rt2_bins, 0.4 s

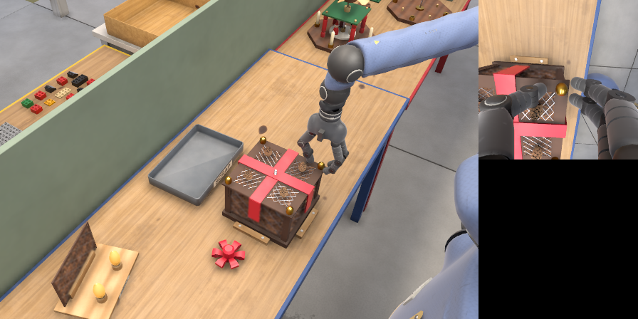R 548 -407 176, 0 0 -100, -99 -11 0, 38, tips 0 -31 177, 15 29 178, -15 30 178. Base. Camera 172 504 1161, 41 -56 -72, -79 -61 2

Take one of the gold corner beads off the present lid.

0 128 129 127 128 128 128 191 128 128 128 128 128 128 128 128 128 128 128 128
